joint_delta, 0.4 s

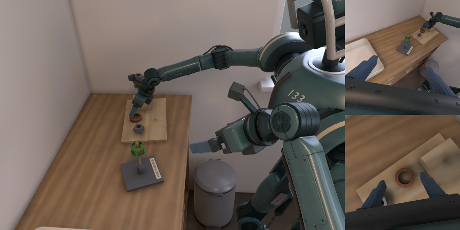R joints 56 52 -64 69 -127 59 40, 606 -452 77, 43 -18 -88, -36 -93 1, 78. L joints 63 69 -14 140 -77 83 19, 336 178 449, 54 -56 -63, -76 -64 -9, 110. Torso joints 446. Base. Camera 417 690 905, 2 -79 -61, -100 1 -4

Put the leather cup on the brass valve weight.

R496497500486500489495500 B500500500
